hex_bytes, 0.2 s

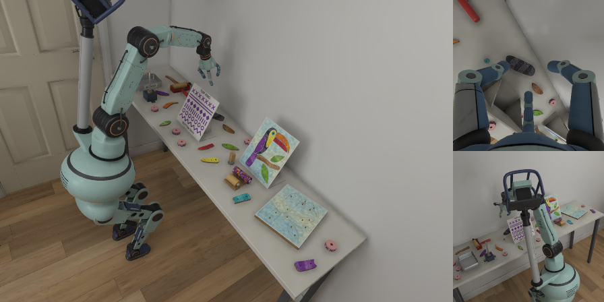R 21 743 1541, 28 92 29, 89 -13 -44, 72, tips 0 -44 146, 38 22 147, -38 22 147. Base. Camera 981, 9 63 77, 99 -15 0

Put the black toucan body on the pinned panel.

7307C39E385F6AE82D7E0800800800800800800800800800800800800
